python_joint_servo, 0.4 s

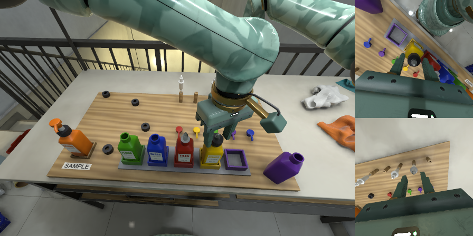R joints 110 20 -89 52 -127 119 -7, 656 -191 179, 0 0 -100, -1 -100 0, 35. L joints 136 -6 -112 96 149 -75 131, 384 -91 156, -6 -3 -100, -42 91 0, 46. Torso joints 235. Base. Head 2 50. Camera 188 3 464, 64 2 -77, 4 -100 0
right.servo_j([1.918, 0.349, -1.557, 0.914, -2.214, 2.077, -0.120])
right.gripper.move(0.035)
left.servo_j([2.367, -0.105, -1.956, 1.677, 2.593, -1.303, 2.293])
left.gripper.move(0.046)
torso.move(0.235)
base.move(0.000, 0.000, 0.000)
head.move(0.035, 0.874)

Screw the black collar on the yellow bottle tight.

left.servo_j([2.428, -0.148, -1.989, 1.698, 2.571, -1.262, 2.410])
